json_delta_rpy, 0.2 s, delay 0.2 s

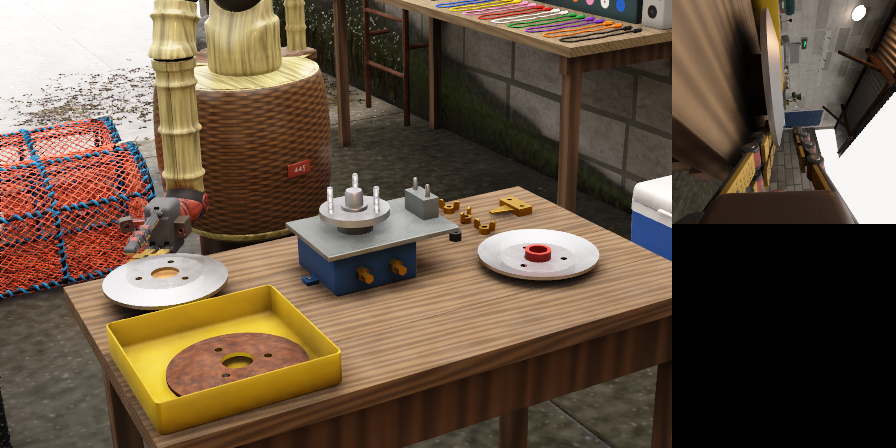R 412 -520 44, 63 -77 2, -3 0 100, 27. Base. Camera 1846 -1271 727, -71 59 -37, 65 76 -4

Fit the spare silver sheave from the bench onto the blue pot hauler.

{"arm": {"position": {"x": 0.4, "y": -0.5, "z": 0.3}, "rotation": {"roll": 0.3, "pitch": -0.5, "yaw": 0.0}}}
